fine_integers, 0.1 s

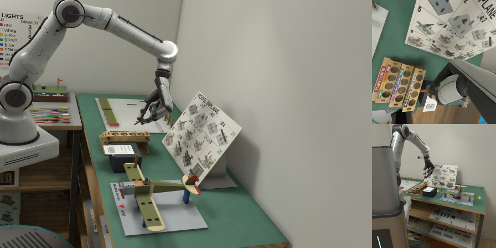R 481 -253 175, -59 34 -74, 35 -71 -61, 0, tips 22 57 176, 24 77 178, 9 64 89, -14 61 79, -31 60 72. Base. Camera -599 -1291 793, 74 56 -38, 64 -75 16
48071,-25271,17549,-24093,-7294,6739,0,2172,5715,17609,2368,7734,17833,907,6360,8894,-1435,6108,7941,-3117,5963,7184,0,0,0

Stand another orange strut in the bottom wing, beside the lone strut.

45322,-27338,17478,-24829,-5282,7399,0,2589,7337,17091,2614,6056,17210,901,6298,8950,-1472,6112,7942,-3042,5924,7237,-1,3,4
